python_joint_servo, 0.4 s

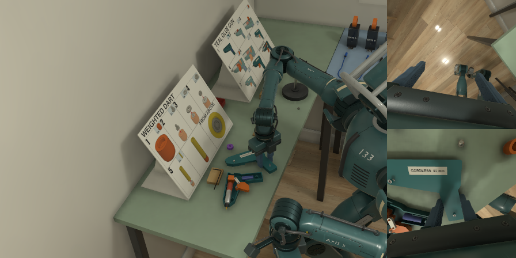R joints 106 61 -106 130 -85 83 -47, 345 -222 837, -1 0 -100, -91 -42 1, 35. L joints 144 54 -126 90 119 -100 29, 440 346 1043, 0 0 -100, 0 -100 0, 110. Torso joints 263. Base. Camera 637 961 2068, -3 -76 -65, -99 13 -10
right.servo_j([1.846, 1.058, -1.856, 2.260, -1.487, 1.453, -0.823])
right.gripper.move(0.035)
left.servo_j([2.508, 0.949, -2.200, 1.572, 2.069, -1.752, 0.501])
left.gripper.move(0.110)
torso.move(0.263)
base.move(0.000, 0.000, 0.000)

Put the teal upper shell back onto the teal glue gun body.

right.servo_j([1.901, 1.049, -1.799, 2.242, -1.399, 1.519, -0.862])
right.gripper.move(0.000)
